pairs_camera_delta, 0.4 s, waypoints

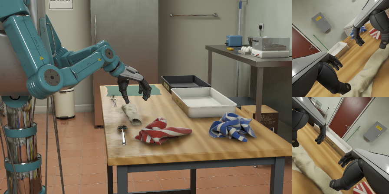R -39 6 1629, 12 93 35, 94 -22 26, 56, tips 15 12 124, 21 82 125, 4 82 125. L -60 -22 1769, 15 98 10, -99 15 8, 56, tips 15 -11 124, 22 -82 125, 4 -83 125. Base. Camera 437, -1 -98 -21

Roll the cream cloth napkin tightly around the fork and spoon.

R: position x=-10 y=+44 z=+33 rotation rx=-1.7 ry=-1.1 rz=+5.3 thumb thumb_x=+0 thumb_y=+0 thumb_z=+0 index index_x=+0 index_y=-1 index_z=+0 middle middle_x=+0 middle_y=+0 middle_z=+0 | L: position x=-8 y=+47 z=+17 rotation rx=+0.1 ry=-1.3 rz=+6.2 grip=+1 thumb thumb_x=+0 thumb_y=+1 thumb_z=+0 index index_x=+0 index_y=-1 index_z=+0 middle middle_x=+0 middle_y=-1 middle_z=+0 | base forward=+0 left=+0 turn_left=+0.0
